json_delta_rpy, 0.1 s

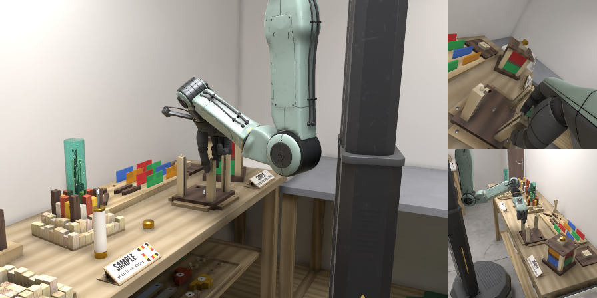R 297 -278 114, -2 -4 -100, -30 -95 4, 20, tips 20 29 148, 20 83 150, 8 52 89, -13 49 80. Base. Camera -4 1083 467, 19 -96 -21, -98 -19 1

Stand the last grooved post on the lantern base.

{"arm": {"position": {"x": 0.0, "y": 0.0, "z": 10.5}}}
